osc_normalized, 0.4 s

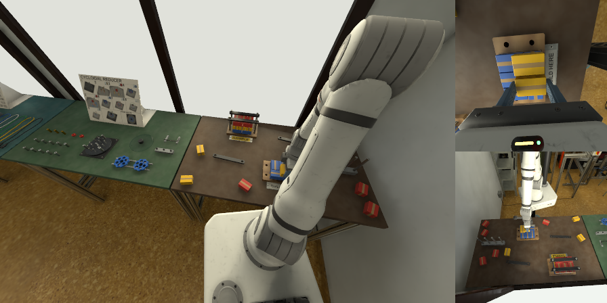R 361 -178 86, 0 0 -100, -97 26 0, 59. Base. Camera -2 143 741, 61 -5 -79, -9 -100 0

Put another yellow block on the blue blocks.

[-0.003, -0.002, -0.055, 0.000, 0.000, 0.000, -0.35, 0.000, 0.000, 0.000]
